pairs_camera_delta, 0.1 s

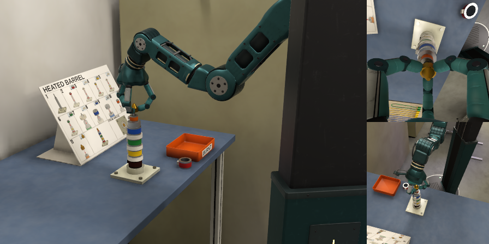R -156 -31 1460, 0 95 32, 74 21 -63, 21, tips 0 -19 135, 17 10 135, -16 9 136. Base. Camera 652, 0 -95 -32

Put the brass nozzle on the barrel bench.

position x=+16 y=-7 z=-27 rotation rx=+0.0 ry=+8.4 rz=+3.3 grip=-15 thumb thumb_x=+0 thumb_y=+4 thumb_z=-2 index index_x=-7 index_y=-5 index_z=-5 middle middle_x=+7 middle_y=-4 middle_z=-5 | base forward=+0 left=+0 turn_left=+0.0
